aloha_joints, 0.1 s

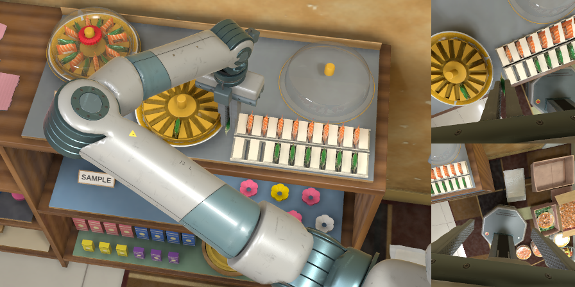R joints 114 5 -67 110 -59 103 -66, 356 65 1145, 0 0 -100, 0 -100 0, 128. L joints 14 114 -23 123 106 -70 28, 373 541 937, 0 0 -100, 10 -100 0, 9. Torso joints 609. Base. Camera -352 167 2213, 44 25 -86, 47 -88 -1
[0.239, 1.998, -0.400, 2.152, 1.856, -1.230, 0.494, 0.07, 1.983, 0.086, -1.178, 1.926, -1.024, 1.791, -1.156, 1.00, 0.609, 0.000, 0.000, 0.000]

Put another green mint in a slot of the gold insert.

[0.400, 2.013, -0.617, 1.994, 1.878, -1.250, -0.015, 0.06, 1.983, 0.087, -1.178, 1.926, -1.024, 1.792, -1.157, 1.00, 0.609, 0.000, 0.000, 0.000]
